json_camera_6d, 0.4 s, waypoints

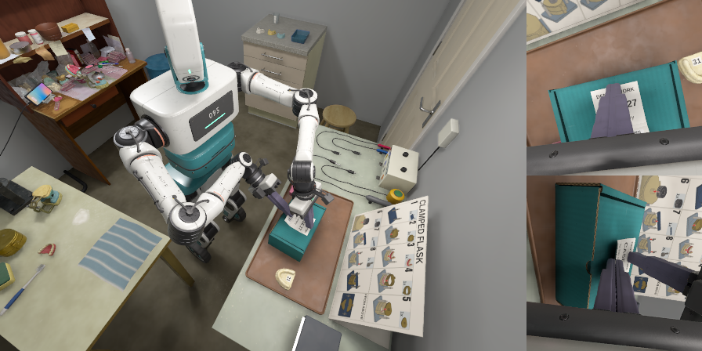R 97 138 865, 67 71 22, 53 -25 -81, 0. L 167 176 846, 21 72 66, -59 63 -51, 0. Base. Camera 881, 3 -61 -79
{"right": {"position": [0.097, 0.138, 0.865], "rotation": [0.518, -0.664, 0.540, 0.527, -0.250, -0.813], "gripper": 0.000}, "left": {"position": [0.167, 0.176, 0.846], "rotation": [0.781, 0.282, -0.558, -0.589, 0.630, -0.506], "gripper": 0.000}, "base": [0.000, 0.000, 0.000]}

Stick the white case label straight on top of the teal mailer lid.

{"right": {"position": [0.098, 0.138, 0.865], "rotation": [0.511, -0.672, 0.536, 0.528, -0.247, -0.813], "gripper": 0.012}, "left": {"position": [0.168, 0.177, 0.848], "rotation": [0.783, 0.278, -0.557, -0.587, 0.628, -0.512], "gripper": 0.000}, "base": [0.000, 0.000, 0.000]}
